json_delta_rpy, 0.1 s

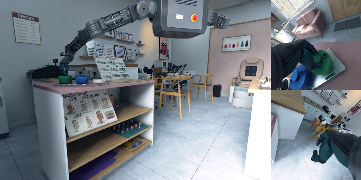R 544 -333 1260, 1 0 -100, 100 -1 1, 11, tips 17 29 107, 17 65 108, 7 44 74, -10 40 66. L 264 785 884, -1 -1 -100, 97 -24 0, 29, tips 16 -23 125, 24 -67 126, 7 -67 125, -11 -44 55. Base. Camera -900 531 916, 96 -25 -15, -25 -97 0

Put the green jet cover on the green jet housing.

{"left": {"position": {"x": 0.0, "y": -0.1, "z": -2.6}, "grip": 0.14}}
